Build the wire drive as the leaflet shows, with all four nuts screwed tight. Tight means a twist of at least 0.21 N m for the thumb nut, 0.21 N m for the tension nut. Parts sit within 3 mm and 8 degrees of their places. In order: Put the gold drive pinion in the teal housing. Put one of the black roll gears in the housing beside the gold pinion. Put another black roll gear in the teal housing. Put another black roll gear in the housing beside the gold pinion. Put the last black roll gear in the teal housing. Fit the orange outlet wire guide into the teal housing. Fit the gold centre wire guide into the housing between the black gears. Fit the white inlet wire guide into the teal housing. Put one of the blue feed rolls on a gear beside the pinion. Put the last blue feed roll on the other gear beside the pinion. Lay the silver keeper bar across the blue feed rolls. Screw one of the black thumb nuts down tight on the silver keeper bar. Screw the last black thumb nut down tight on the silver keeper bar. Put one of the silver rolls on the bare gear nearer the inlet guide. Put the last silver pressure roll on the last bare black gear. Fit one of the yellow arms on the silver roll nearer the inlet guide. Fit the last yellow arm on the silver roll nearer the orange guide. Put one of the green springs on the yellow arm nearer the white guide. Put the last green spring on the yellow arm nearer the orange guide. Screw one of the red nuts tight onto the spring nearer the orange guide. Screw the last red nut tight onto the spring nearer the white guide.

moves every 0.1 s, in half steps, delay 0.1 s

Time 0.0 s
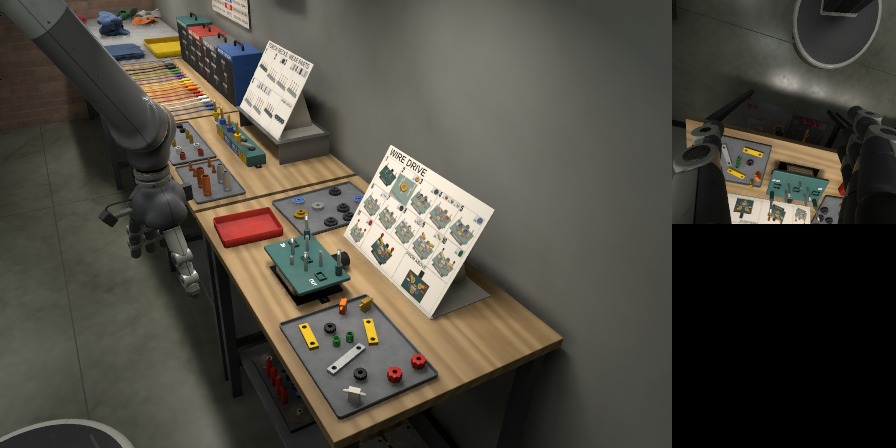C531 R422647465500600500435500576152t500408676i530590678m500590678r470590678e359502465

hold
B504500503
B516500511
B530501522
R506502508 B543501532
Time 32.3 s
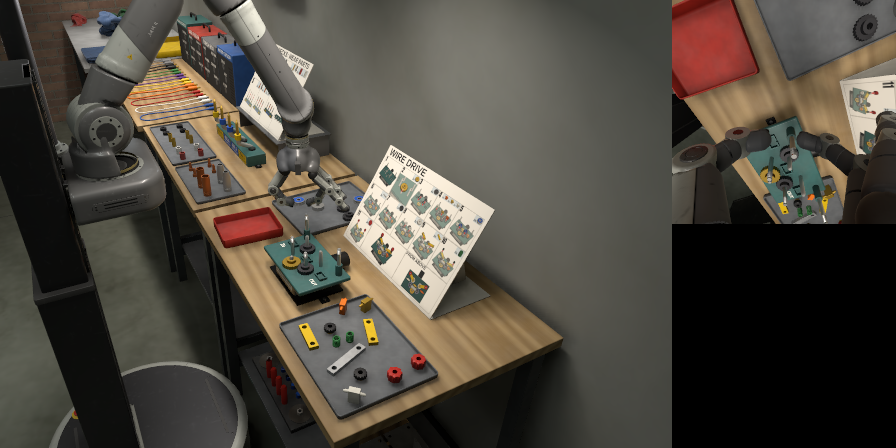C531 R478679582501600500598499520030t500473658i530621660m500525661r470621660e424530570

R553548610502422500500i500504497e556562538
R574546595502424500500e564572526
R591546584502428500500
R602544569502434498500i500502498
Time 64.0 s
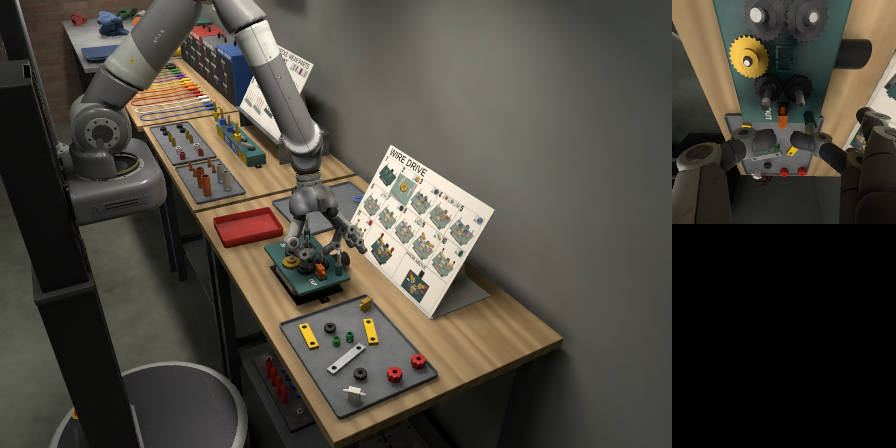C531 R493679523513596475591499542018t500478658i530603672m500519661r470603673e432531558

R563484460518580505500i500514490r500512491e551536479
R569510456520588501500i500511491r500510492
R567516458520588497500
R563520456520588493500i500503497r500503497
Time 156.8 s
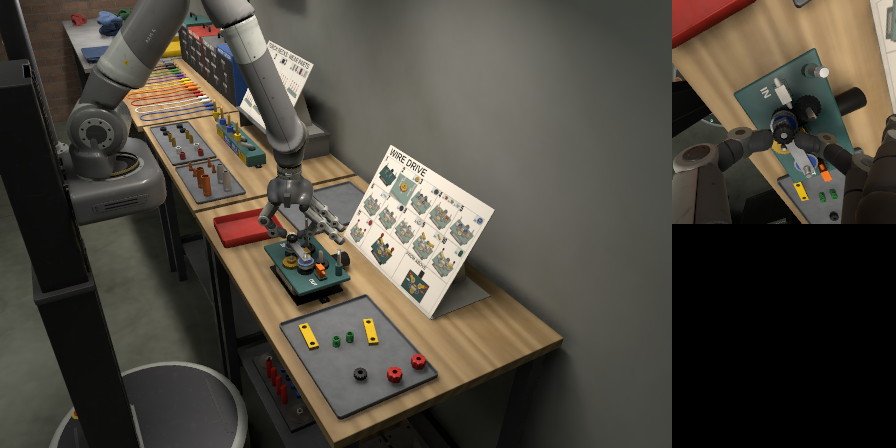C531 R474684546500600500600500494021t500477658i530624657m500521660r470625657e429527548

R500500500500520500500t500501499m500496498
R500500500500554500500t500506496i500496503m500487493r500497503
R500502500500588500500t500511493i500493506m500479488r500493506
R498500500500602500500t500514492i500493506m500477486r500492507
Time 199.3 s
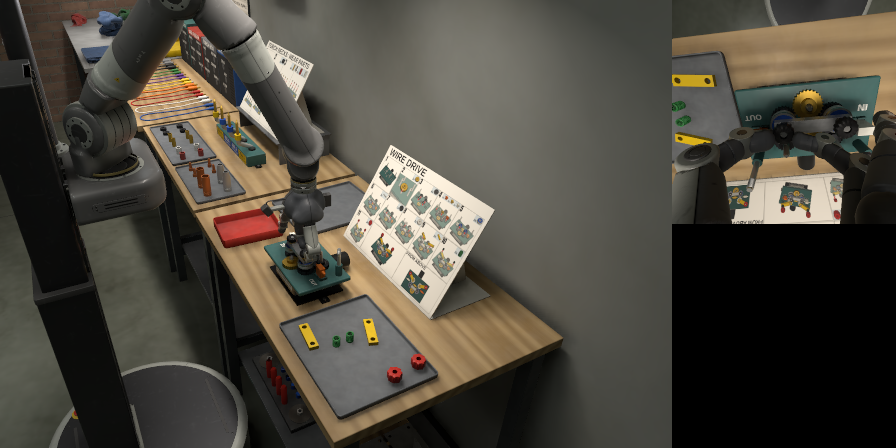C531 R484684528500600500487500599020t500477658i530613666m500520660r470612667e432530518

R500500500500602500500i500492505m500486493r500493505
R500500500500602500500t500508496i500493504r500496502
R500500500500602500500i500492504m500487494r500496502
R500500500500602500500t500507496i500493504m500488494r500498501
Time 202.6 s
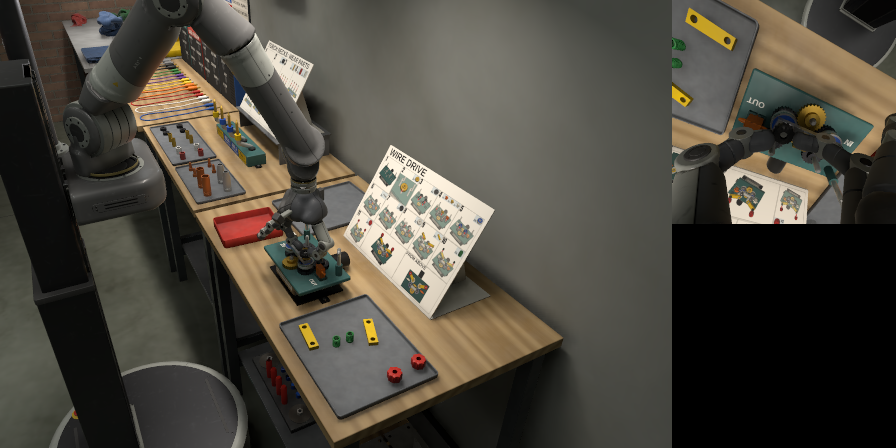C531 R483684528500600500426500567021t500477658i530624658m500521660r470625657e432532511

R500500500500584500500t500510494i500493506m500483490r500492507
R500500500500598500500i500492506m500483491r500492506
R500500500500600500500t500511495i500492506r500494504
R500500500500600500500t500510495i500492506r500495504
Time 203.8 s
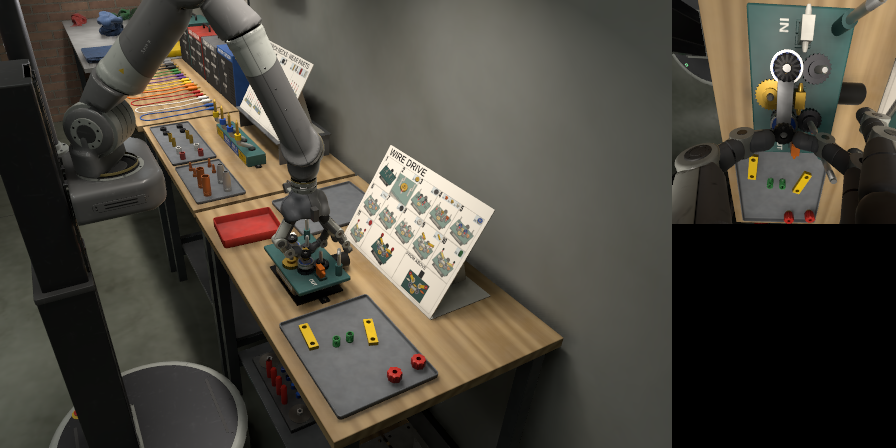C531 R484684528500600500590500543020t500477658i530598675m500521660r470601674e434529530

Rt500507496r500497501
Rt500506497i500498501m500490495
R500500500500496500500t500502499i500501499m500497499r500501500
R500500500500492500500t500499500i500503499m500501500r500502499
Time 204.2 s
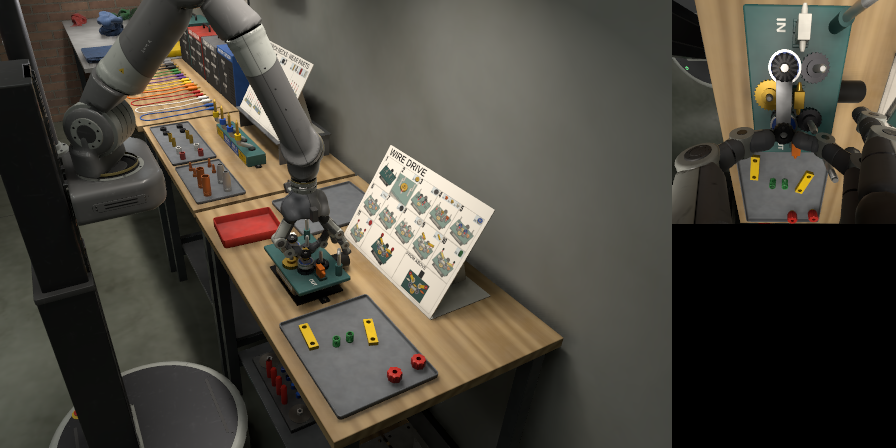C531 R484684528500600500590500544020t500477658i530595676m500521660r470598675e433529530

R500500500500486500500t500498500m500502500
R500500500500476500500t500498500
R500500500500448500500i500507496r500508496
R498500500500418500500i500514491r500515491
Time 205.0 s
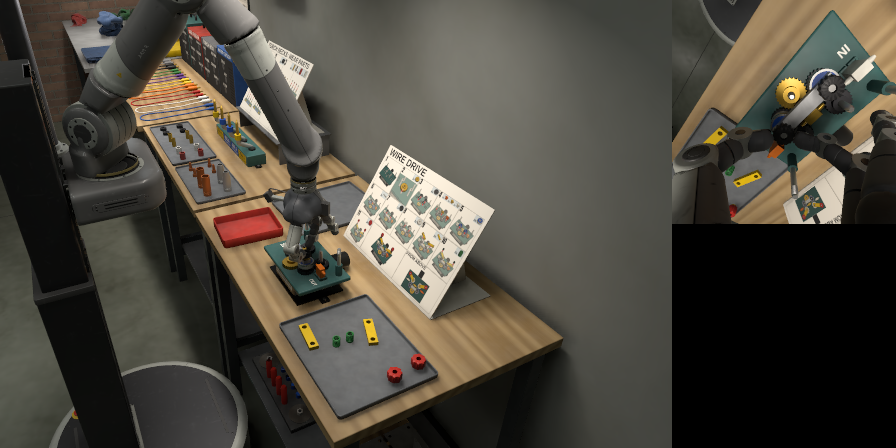C531 R483684529500600500523500597024t500475658i530617664m500522660r470618663e433530520

R500500500500404500500i500506495
R500500500500404500500
R500500500500404500500
R500500500500412500500r500501499
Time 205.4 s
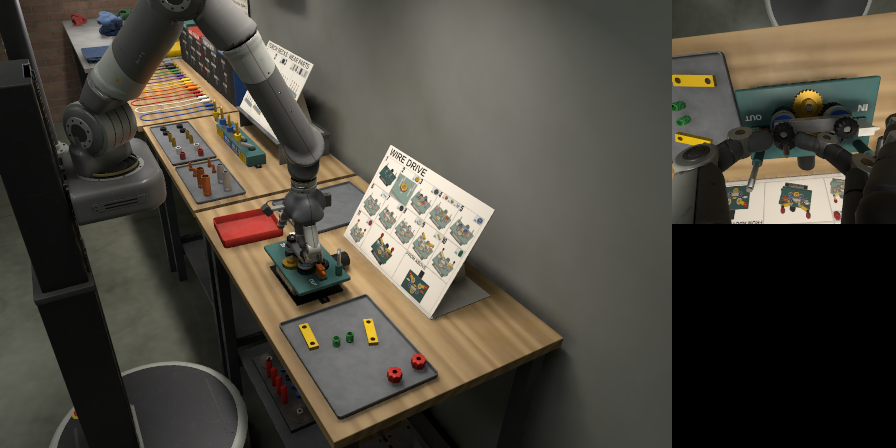C531 R484684528500600500450500587024t500475658i530625657m500522660r470624658e432532513

R500500500500446500500
hold
hold
hold
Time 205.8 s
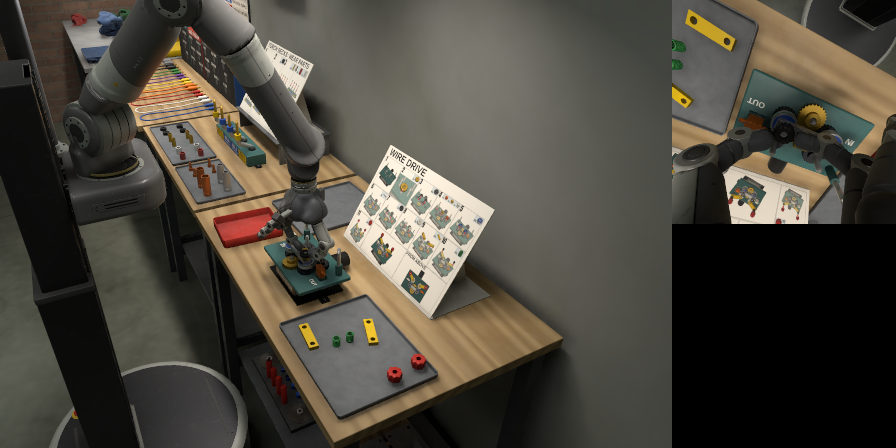C531 R484684529500600500424500565024t500475658i530625657m500522660r470625657e432532510

R500500498500504500500t500501500m500499500
R500500500500508500500t500504498i500498502m500493497r500497503
R500500500500514500500t500503500i500500499m500496500r500500501
R500500500500524500500t500503499i500499501m500495498r500499501
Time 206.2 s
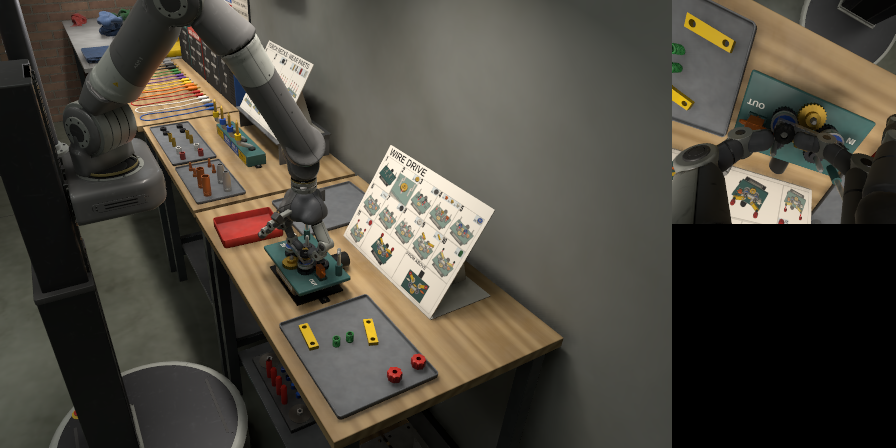C531 R483684529500600500427500569021t500477657i530624657m500521660r470624658e432532511

R500500500500552500500t500507497i500496503m500488494r500496504
R500500500500582500500t500510494i500494505m500483490r500492507
R500500500500596500500t500509495i500492507m500484491r500491507
R500500500500596500500t500510495i500492506m500484492r500491507
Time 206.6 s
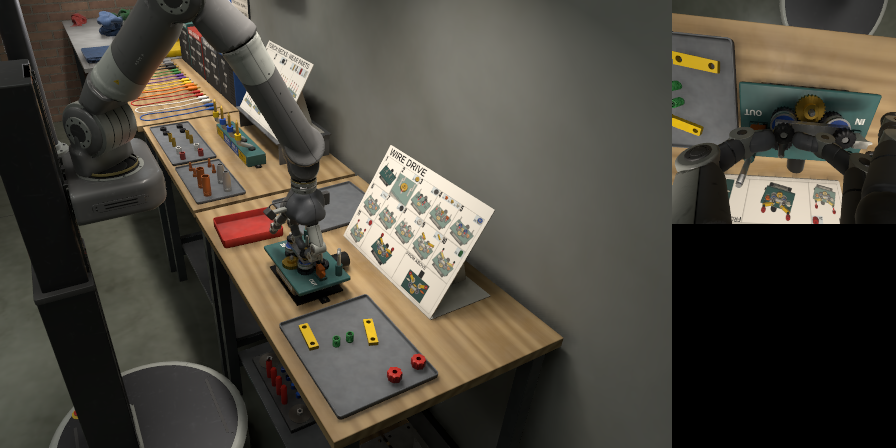C531 R483684528500600500467500594020t500477658i530619662m500520660r470618663e433531516

R500500500500596500500i500492506m500485492r500493505
R500500500500596500500t500509496i500494504m500485493r500494504
R500500500500596500500t500508496m500486493
R500500500500596500500r500495503
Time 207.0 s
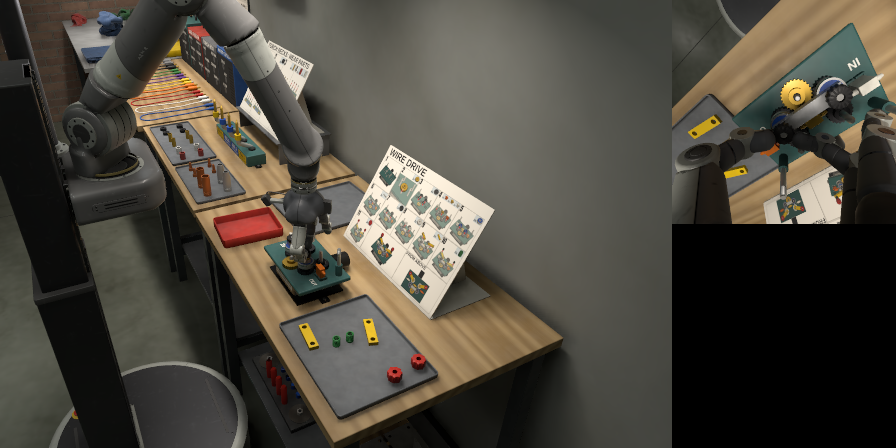C531 R484684528500600500540500592020t500477658i530606671m500520660r470609669e433530524

R500500500500596500500m500487494r500495503
R500500500500590500500t500507496m500488494r500495503
R500500500500556500500i500504497r500496502
hold
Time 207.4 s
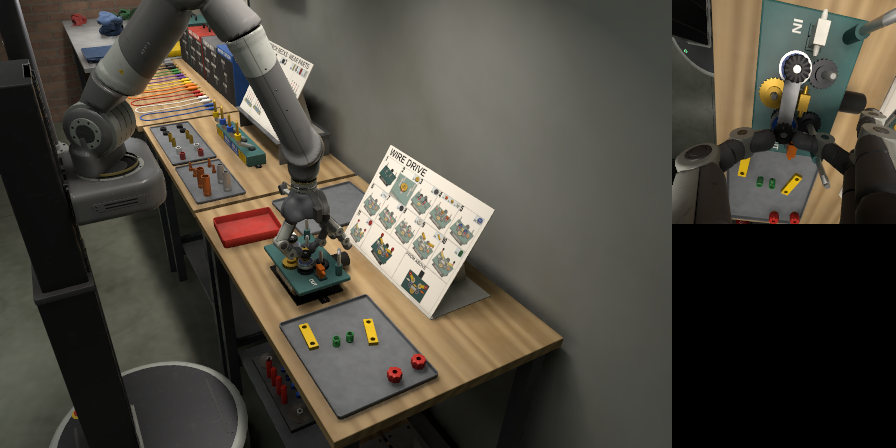C531 R484684528500600500589500546020t500477658i530604673m500520660r470604673e434529530

Rt500507497i500504497r500497501
Rm500489495r500497501
Rt500505498i500505497m500491496
R500500500498498500500t500502499i500502499m500497499r500501500
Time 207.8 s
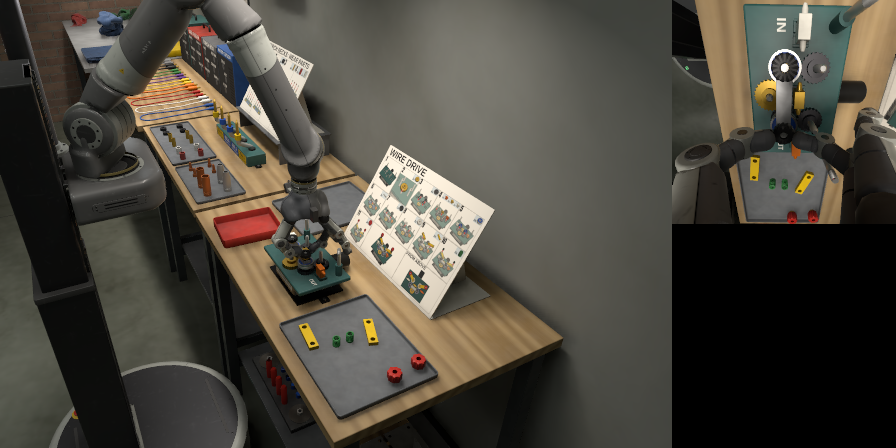C531 R484684528500600500590500544020t500477658i530602674m500520660r470599674e434529530

R500500500500492500500t500499500i500501500m500501500r500503499
R500500500500486500500t500498500m500502500r500502499
R500500500500476500500
R498500502500442500500t500498500i500507496m500502500r500507496
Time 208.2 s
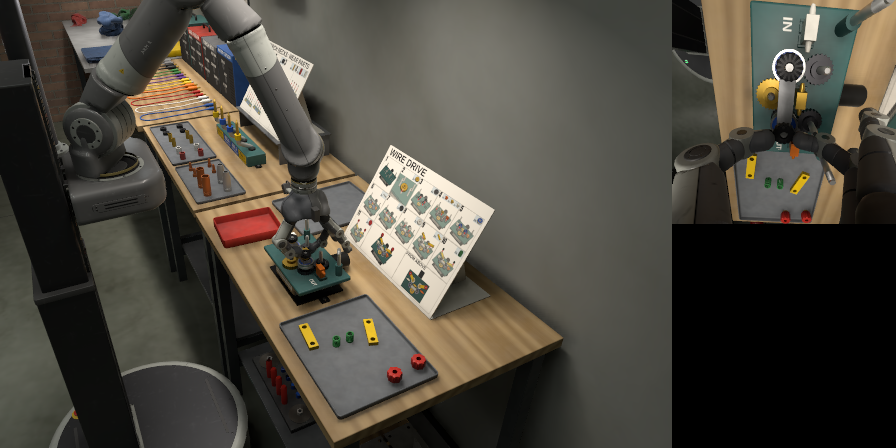C531 R484684528500600500584500554022t500476658i530603674m500522660r470601674e434529529

R498500500500406500500i500514490r500515491
R500500498500392500500i500516488r500516489
R500500498500390500500i500514489r500511492
R500500500500390500500i500510492r500505496
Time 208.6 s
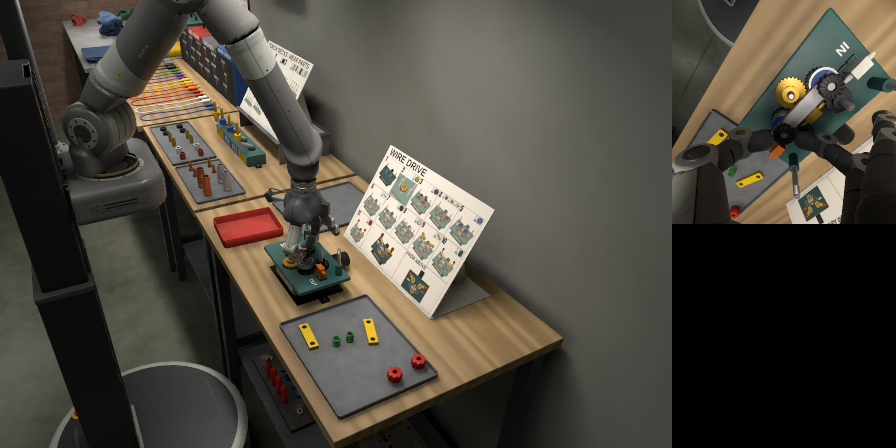C531 R483684528500600500522500597024t500475658i530618662m500523660r470615665e433530521

R500500500500390500500i500506495r500506495
R500500500500390500500r500505496e496508466
R500500500500398500500r500505496
R500500502500438500500i500501499r500505496
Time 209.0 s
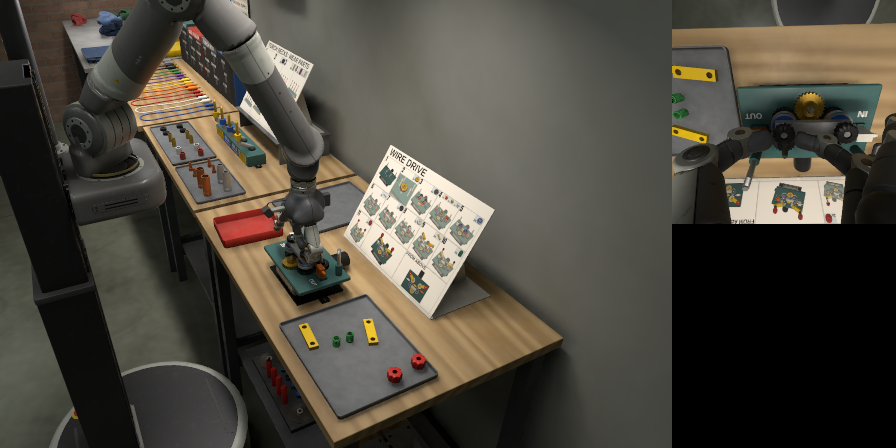C531 R483684528500600500451500587024t500475658i530624658m500523660r470620661e432531515

R500500500502480500500
hold
R500500500500502500500
Rr500501499
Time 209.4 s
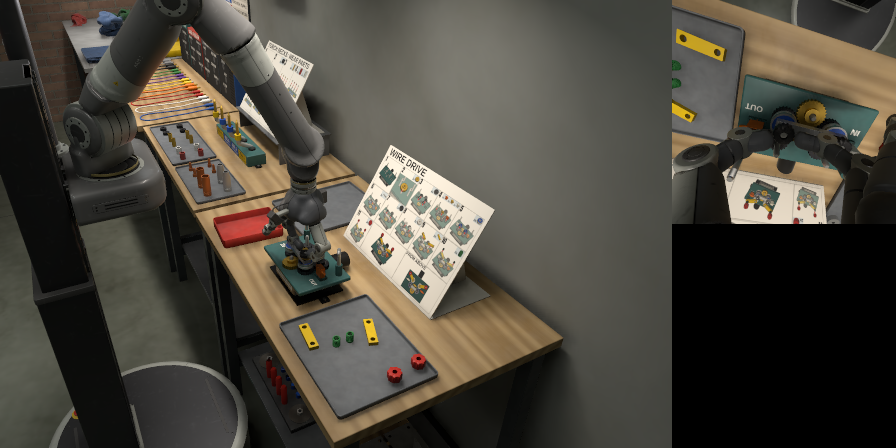C531 R483684528500600500436500577024t500475658i530624657m500523660r470624658e432532512

hold
Rt500504500m500495500
R500500498500502500500t500505500
R500500500500506500500m500495500
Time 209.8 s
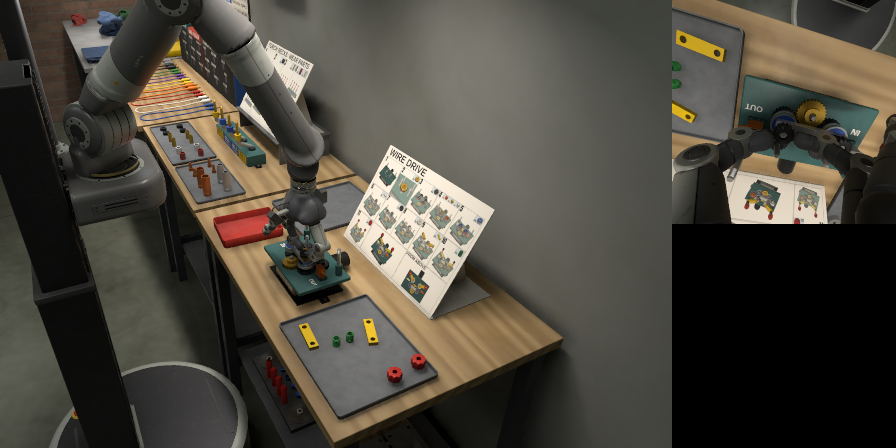C531 R483684528500600500436500577021t500477658i530625657m500521661r470625657e432532512

R500500500500510500500t500501499m500495498r500499500
R500502500500520500500t500507496i500494505m500487493r500495504
R500502500500548500500t500512493i500493506m500479488r500493506
R502500500500576500500t500514492i500493506m500477486r500492506
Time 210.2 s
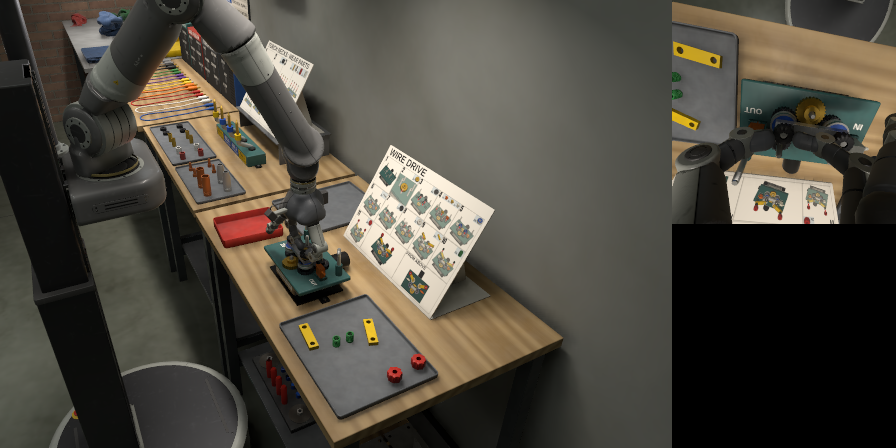C531 R483684528500600500453500588020t500477658i530620660m500520660r470621660e432531514

R502500500500590500500t500515492i500492506m500477487r500492506
R502500500500592500500i500492506r500492506
R502500500500592500500i500492506r500492505
R500500500500586500500i500492505m500476486r500492505
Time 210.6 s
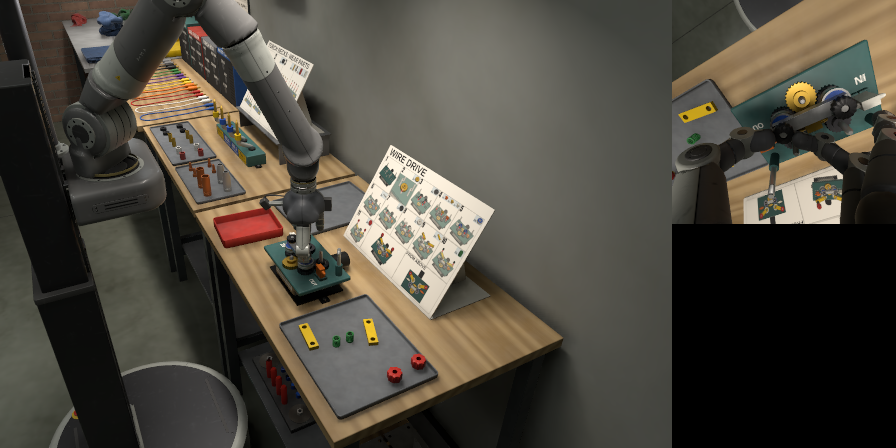C531 R484684529500600500520500598020t500477659i530612667m500520661r470611667e433530521

R498500500500554500500t500515491i500492505r500492505
R500500500500520500500i500493504r500492505
Ri500493504r500492504
Ri500494503r500492504
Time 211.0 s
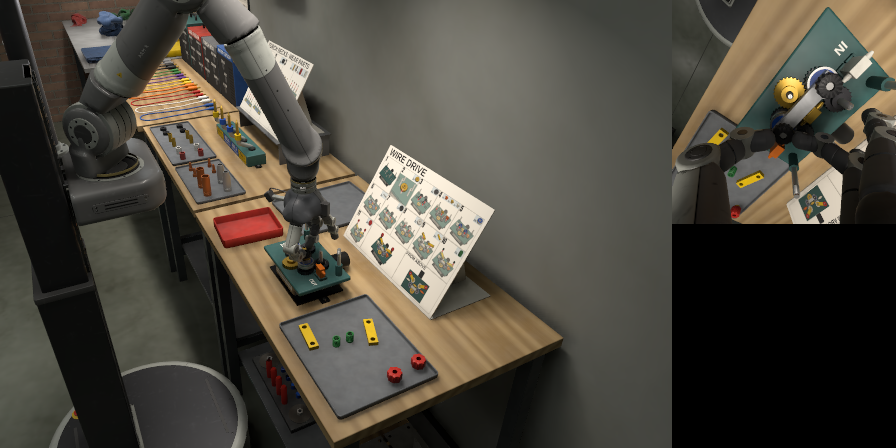C531 R483684529500600500544500590019t500477659i530604672m500520660r470602673e433530524

R500500498500506500500
R500500498500536500500i500496501r500496502
R500500498500570500500
R498500500500586500500i500496501
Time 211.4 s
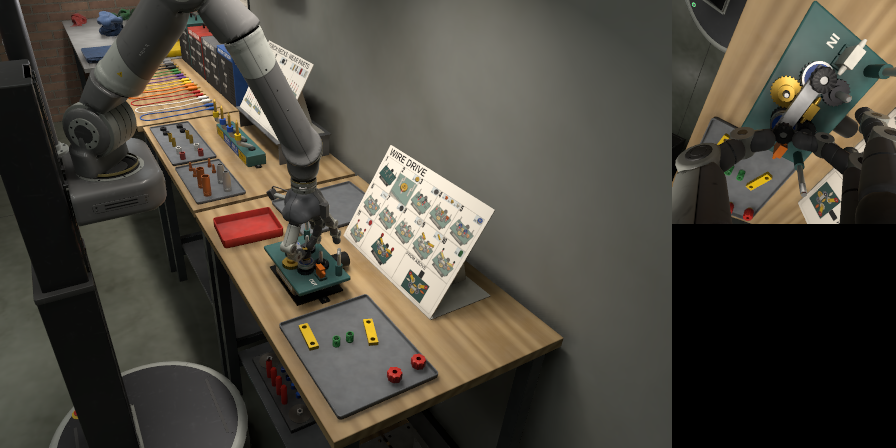C531 R484684528500600500566500575020t500477659i530597675m500520661r470595676e433530527

R498500500500584500500
R500500500500552500500
R500500498500518500500
hold
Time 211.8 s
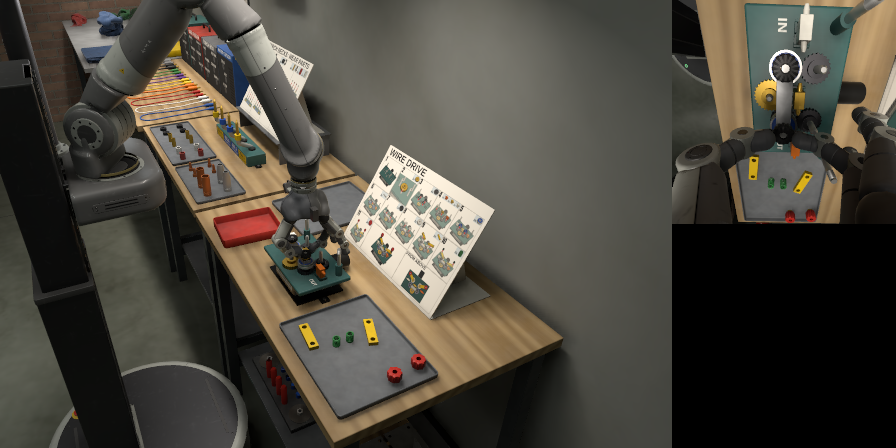C531 R484684529500600500590500544019t500477659i530594676m500520661r470595676e433529531

hold
R500500500500498500500t500508496m500487494
R500500500500494500500t500500501m500499500
R500502500500488500500t500498500m500501500
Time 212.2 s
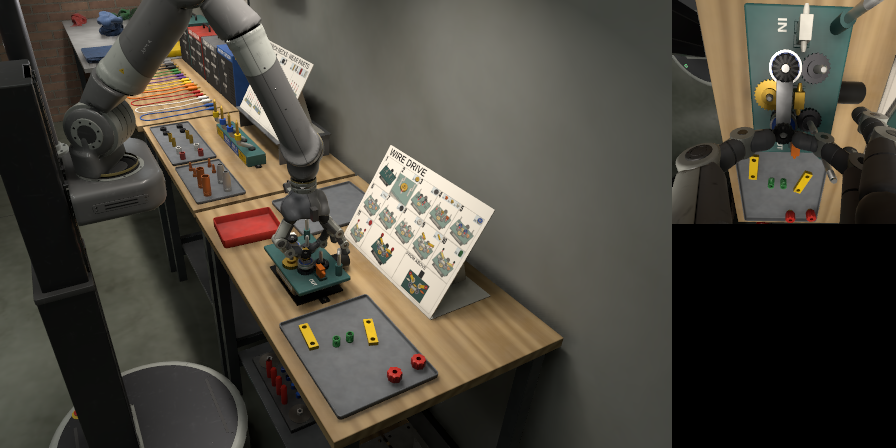C531 R484684529500600500589500546019t500477659i530594676m500520661r470595676e433529531

R498502500500478500500t500497500m500503500
R498500500500450500500t500496500m500504500
R500500500500422500500i500502499r500502499
R500500500500410500500t500499500i500511495r500511494
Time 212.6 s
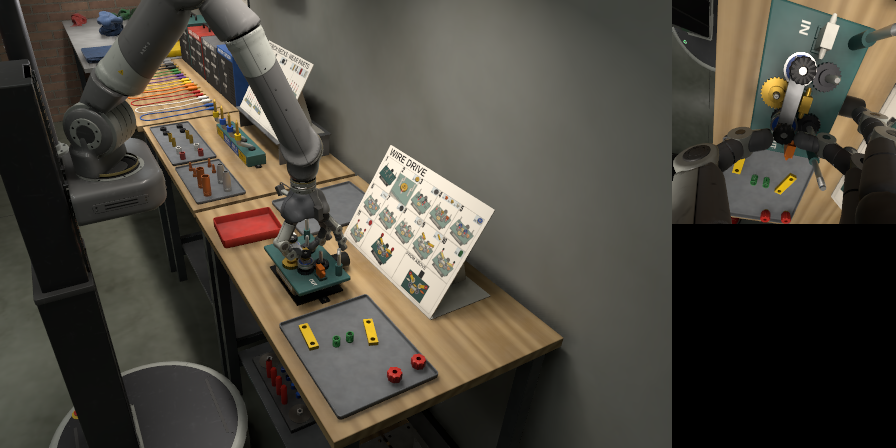C531 R483684528500600500566500575026t500474659i530594676m500523661r470595676e433530527

R500500500500408500500t500501499i500520489m500500499r500519489
R500500500500408500500r500520488
R500500500500414500500i500515490r500517488
R502500500500448500500i500511492r500511492
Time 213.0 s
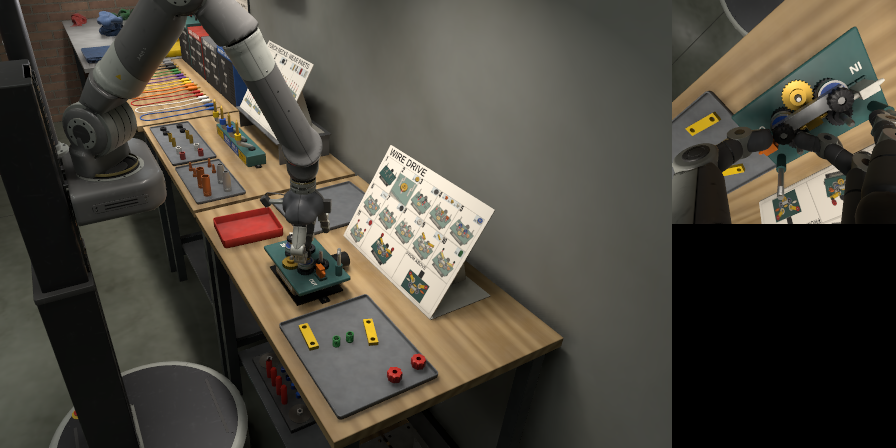C531 R483684528500600500502500600025t500475658i530614665m500523660r470616663e432530519

Ri500509493r500507494
R500500500i500506495r500504497
Rr500502498
Rt500504500i500502498m500496500
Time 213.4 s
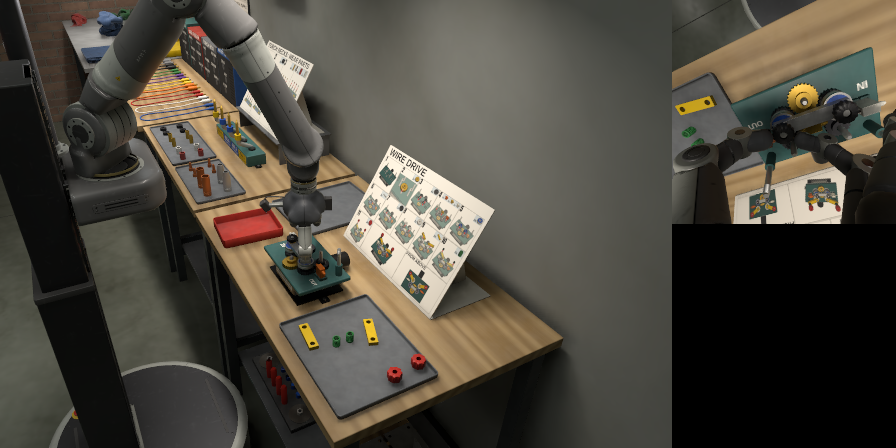C531 R484684528500600500495500600025t500475658i530623658m500523660r470625657e433531518

R500500500500502500500t500505500m500495500
R500500500500504500500m500495500
R500500500500510500500t500501500m500501500r500504496
R500500500500520500500t500504497i500498502m500492496r500503497
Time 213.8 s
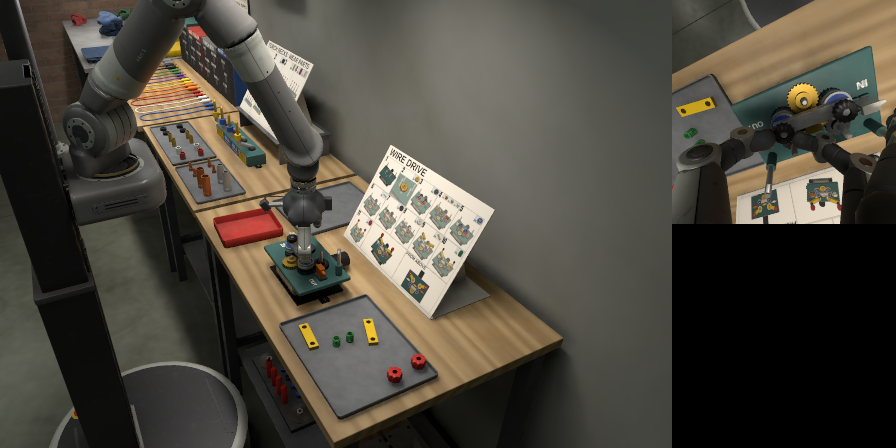C531 R483684528500600500499500600020t500477659i530624657m500521661r470620661e432530519

R500500500500556500500t500509494i500495505m500483491r500499500
R500500500500584500500t500513492i500493506m500477487r500496503
R500500500500560500500i500492506r500494504
R500500500500522500500t500515492i500492506m500476487r500496503
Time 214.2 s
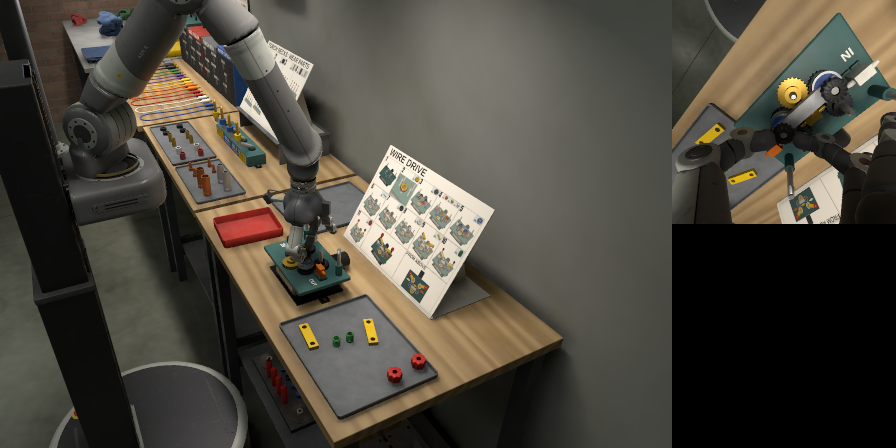C531 R484684529500600500542500591020t500477659i530617663m500520660r470612668e433530523

Rt500515491i500492506r500498502
Ri500492505
R500500500500506500500i500492505r500500499
R500500500500538500500i500492505r500499500
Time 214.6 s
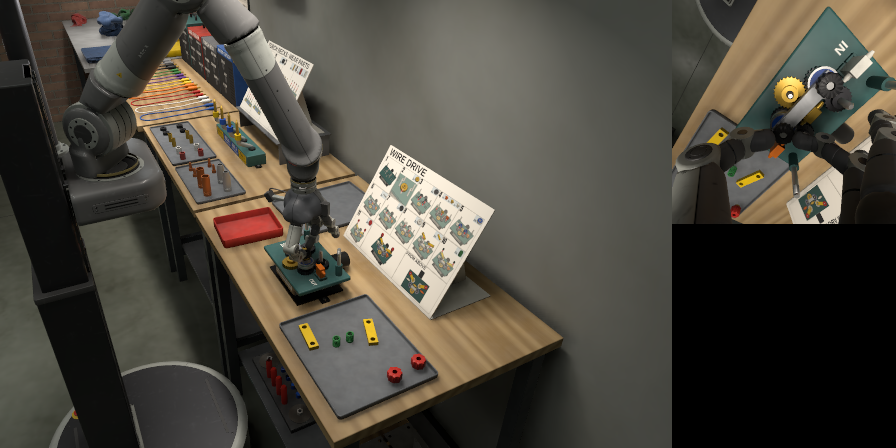C531 R484684529500600500545500589020t500477659i530608670m500520660r470608670e433530524

R500500500500570500500i500492505r500496502
R500500500500586500500i500492505r500493504
R500500500500582500500
R500500500500552500500i500497501r500494503
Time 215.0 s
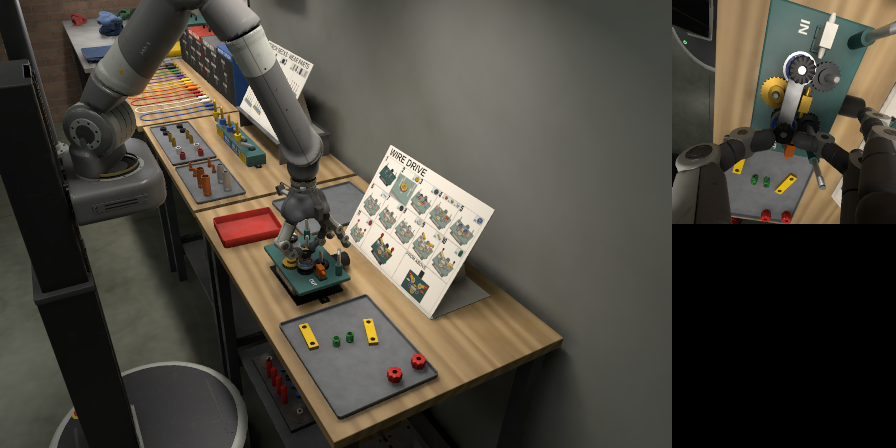C531 R484684528500600500586500551019t500477659i530599675m500520661r470602673e433529530

Rr500495502
hold
Ri500498501r500496502
Rt500511493m500482490r500498501
Rt500504498i500499500m500494497r500501500
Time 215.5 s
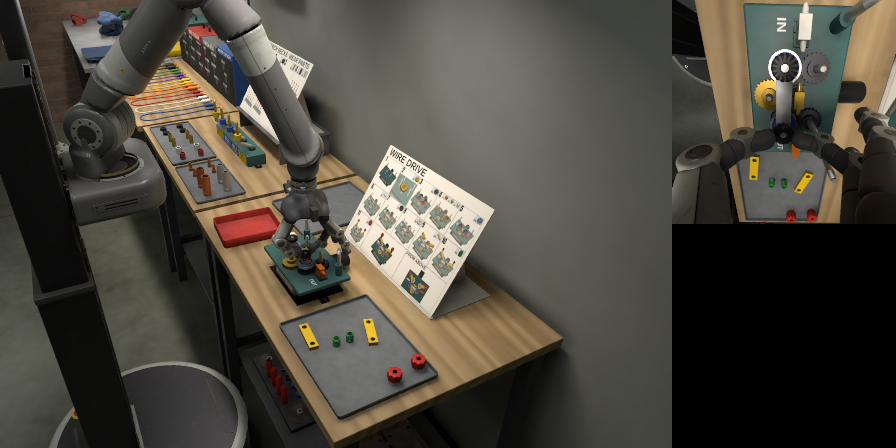C531 R484684529500600500590500544019t500477659i530596676m500520661r470596676e433529531

Rt500499500i500501499m500501500r500502499
R498498500t500498500m500502500
Rt500496500m500504500
R500498500t500495500m500505500
R500496502t500490500i500512493m500510500r500513493
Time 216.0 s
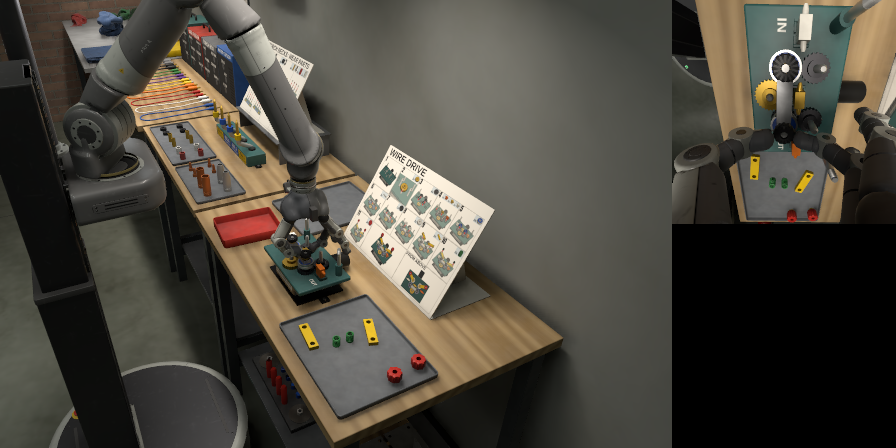C531 R483683528500600500590500544026t500474659i530597675m500523661r470598675e433529531

R497484516500492500500t500492500i500520488m500508500r500517490
R494474536502478502500i500520488r500516490
R492474568504458502500t500498499i500516489r500513490
R490480596504442502500i500509493m500500499r500511491
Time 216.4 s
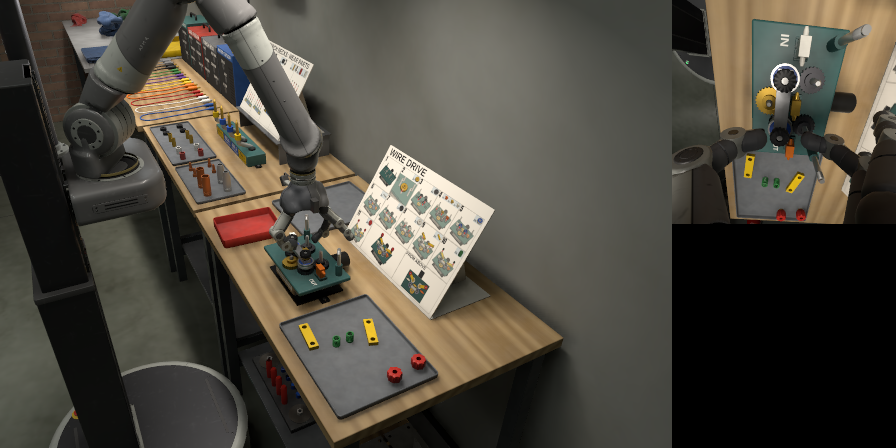C531 R482679537499600501581500559040t500467658i530619662m500531661r470616664e430527532

R493480614504430504500i500505495
R498480620504424506500r500505496
R508482619504422506500i500502498
R516484619504420506500
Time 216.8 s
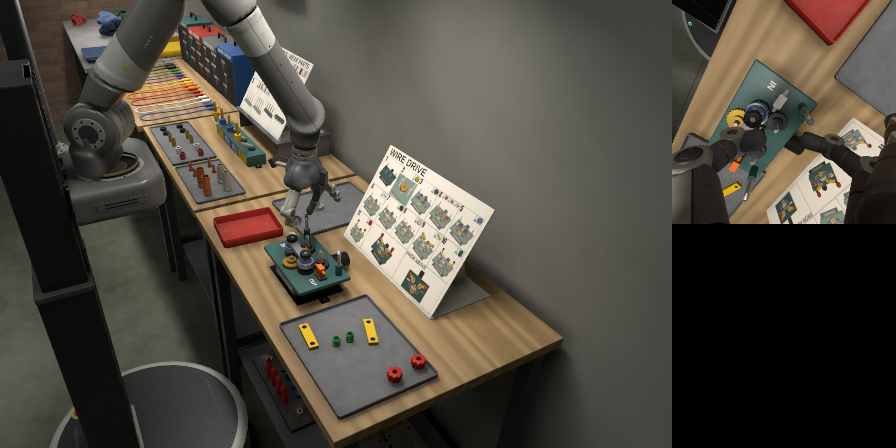C531 R482675562495600502536500593040t500467657i530624657m500530660r470625657e430527538

R526484618502418506500
R534484616502416506500
R547484613502416506500
R555486608500416506500
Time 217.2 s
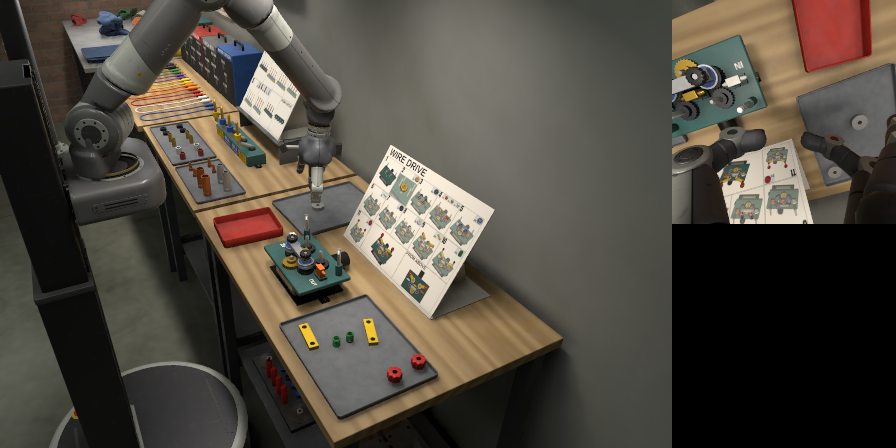C531 R489671588490599498472500596040t500467657i530625657m500530660r470625657e439535546

R563486602498416506500
R572486599498418506500
R578486591496420504500
R581492581496424502500
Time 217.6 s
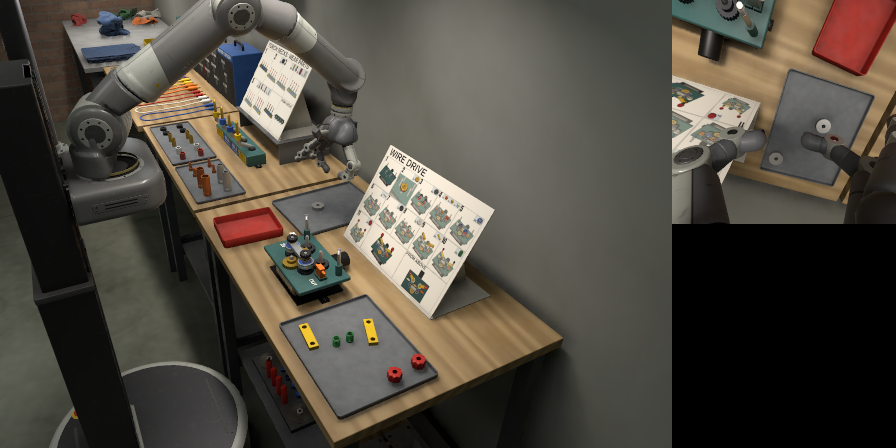C531 R505668609489599488421498561040t500467657i530625657m500530660r470625657e449550559

R582512571496430500500
R580536563496436500500
R573558551496446500500
R565572542498454498500
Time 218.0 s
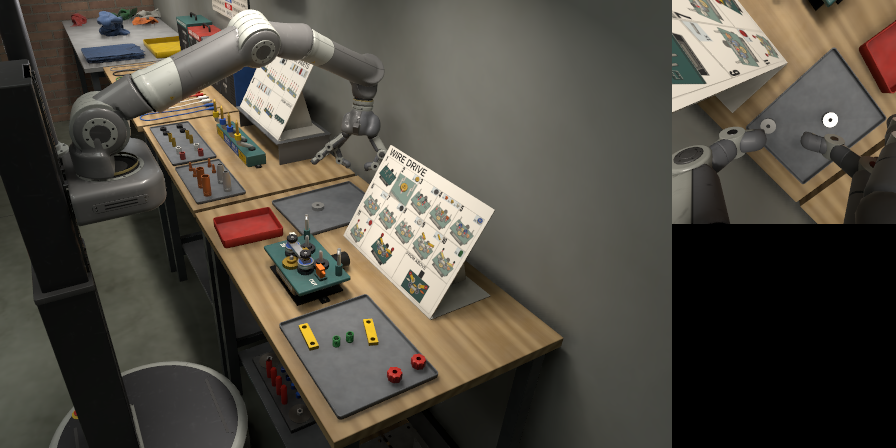C531 R522674623494598481401497516040t500467657i530625657m500530660r470625657e456573575

R550586529498466498500
R527602514498482496500
R512602503500494496500
R504578500
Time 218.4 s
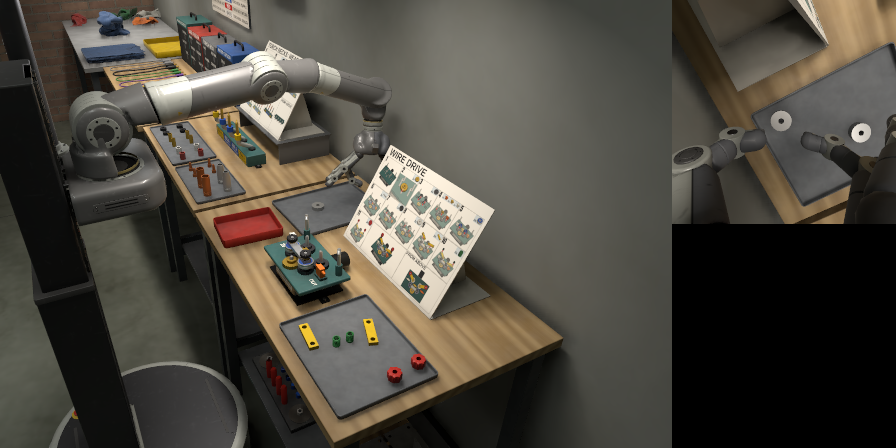C531 R528694628497598479400497500040t500467657i530625657m500530660r470625657e457596583

R502550498
R502522500
R502504500
hold
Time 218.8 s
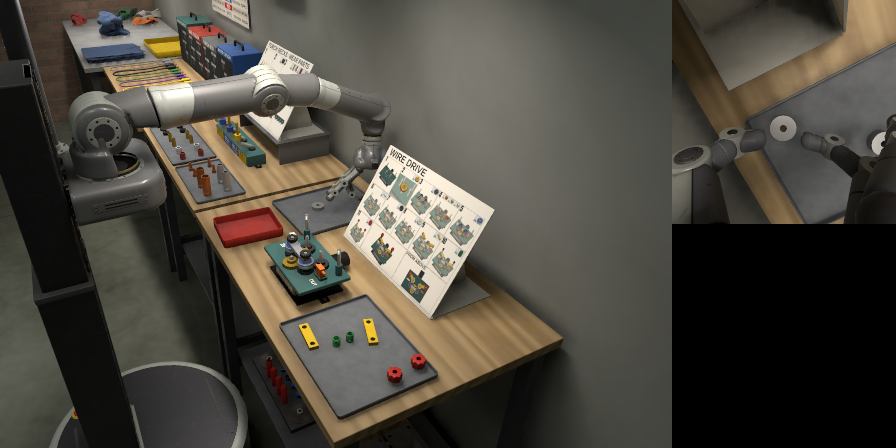C531 R529701628498598480400498500040t500467657i530625657m500530660r470625657e457601583

hold
R500518500
R500536500
R500540500
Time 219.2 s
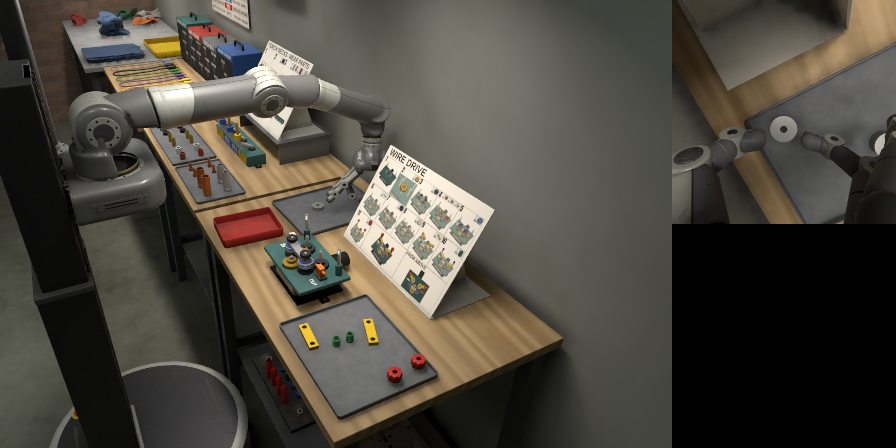C531 R529705627498598480400498500040t500467657i530625657m500530660r470625657e457604584

R502530502
R500516502
hold
hold
